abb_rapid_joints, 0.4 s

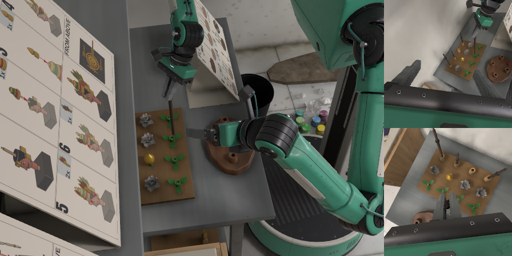R joints 99 25 -118 113 57 -53 -105, 575 -25 295, 43 22 -88, 46 -89 1, 8. L joints 27 45 10 121 -91 90 -49, 533 309 522, 47 -69 -55, -87 -25 -43, 110. Torso joints 781. Camera 728 1007 1467, -13 -60 -79, -96 27 -5
T_ROB_R: MoveAbsJ [98.9,25.0,-118.0,112.5,57.0,-53.2,-105.2], vmax, fine, tool0;
T_ROB_R: g_MoveTo 8.0;
T_ROB_L: MoveAbsJ [26.7,44.9,9.7,121.2,-91.0,89.8,-48.8], vmax, fine, tool0;
T_ROB_L: g_MoveTo 110.0;
Set_torso [781.0];

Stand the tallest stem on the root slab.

T_ROB_R: MoveAbsJ [97.9,22.4,-116.8,124.0,51.2,-58.6,-97.7], vmax, fine, tool0;
T_ROB_R: g_MoveTo 0.2;
